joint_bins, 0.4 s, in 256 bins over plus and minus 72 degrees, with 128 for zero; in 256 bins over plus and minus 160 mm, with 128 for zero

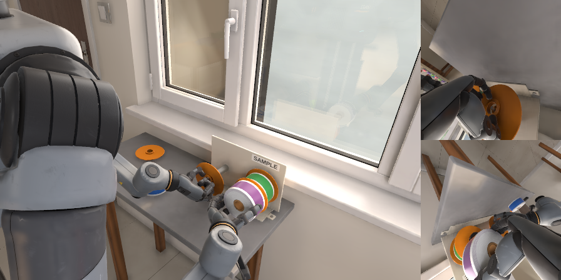R joints -21 25 -26 98 -63 20 -43, 472 -114 127, 99 16 0, -14 87 -48, 96, tips 17 -12 122, 28 98 125, 6 101 124, -17 95 122. L joints 20 40 -76 87 -61 -38 -8, 526 78 83, 99 15 -2, -11 76 64, 20, tips 17 -21 108, 26 -70 109, 6 -44 67, -13 -42 60. Torso joints 730. Camera -1 -519 684, 58 65 -49, 75 -66 2

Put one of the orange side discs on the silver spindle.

128 128 128 128 128 128 128 213 128 128 128 128 128 128 128 128 128 128 128 128 128 128 128 127 128 129 129 12 128 128 128 128 128 128 128 128 128 128 128 128 128
